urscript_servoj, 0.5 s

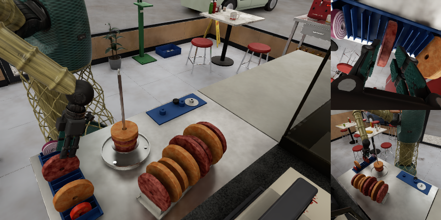R joints 142 50 6 116 -83 -65 -22, 567 -535 147, -19 -35 -92, 88 -47 -1, 32. Torso joints 685. Camera 1090 -871 744, -31 73 -60, 90 42 5
servoj([2.4773, 0.8715, 0.1005, 2.0179, -1.4534, -1.1414, -0.3760])
rq_move(182)
set_torso([0.685])

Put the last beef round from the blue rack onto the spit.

servoj([2.4179, 0.8957, 0.0875, 2.0052, -1.5127, -1.0969, -0.3553])
